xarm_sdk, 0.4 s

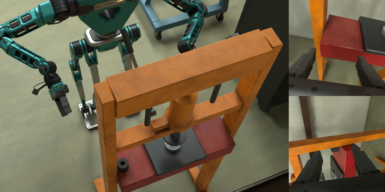R 482 -348 129, 91 7 -40, -38 -20 -90, 64. L 555 270 71, 87 0 -50, 0 -100 0, 86. Camera 1403 -442 1803, -45 23 -86, 38 92 4
right.set_servo_cartesian([482.1, -348.3, 129.1, -114.2, -9.0, -81.6])
right.set_gripper_position(579)
left.set_servo_cartesian([555.3, 270.1, 71.4, 179.5, -60.0, 0.5])
left.set_gripper_position(780)

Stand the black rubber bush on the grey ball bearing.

right.set_servo_cartesian([521.1, -307.8, 101.0, -112.2, -27.2, -76.9])
left.set_servo_cartesian([555.4, 270.1, 71.2, 179.6, -59.9, 0.5])
